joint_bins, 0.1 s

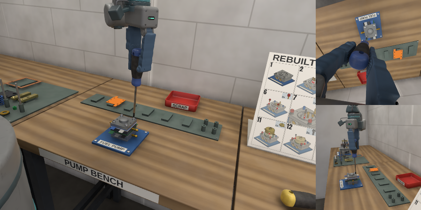R joints 22 17 119 1 44 8, 447 -168 221, 0 1 -100, 51 86 1, 31. Torso joints 291. Base. Camera -52 -417 372, 85 30 -43, 36 -93 7

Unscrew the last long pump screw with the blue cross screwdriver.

128 128 128 128 128 138 0 128 128 128 128
